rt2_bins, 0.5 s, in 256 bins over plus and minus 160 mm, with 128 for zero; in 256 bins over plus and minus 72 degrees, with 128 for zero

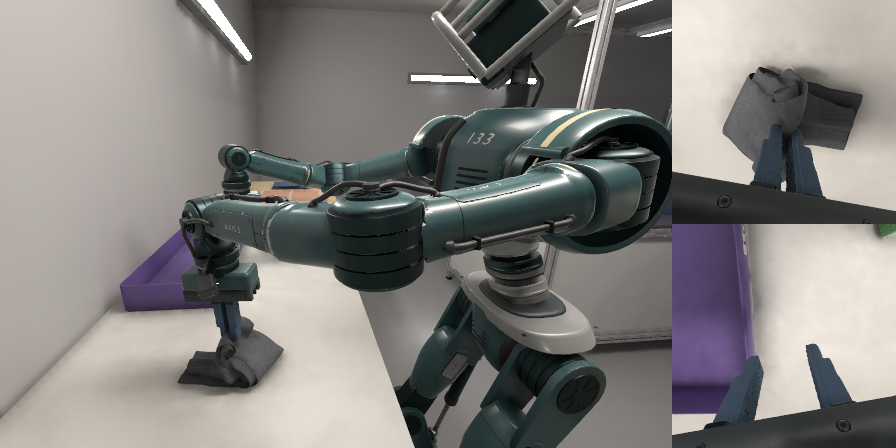R 572 -239 983, -1 0 -100, -98 -22 1, 42. L 542 88 929, -7 0 -100, 98 -19 -7, 6. Base. Camera 422 587 1276, -11 -95 -30, -99 11 1

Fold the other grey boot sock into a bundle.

0 128 128 128 128 128 128 157 164 131 108 129 137 142 244 128 128 128
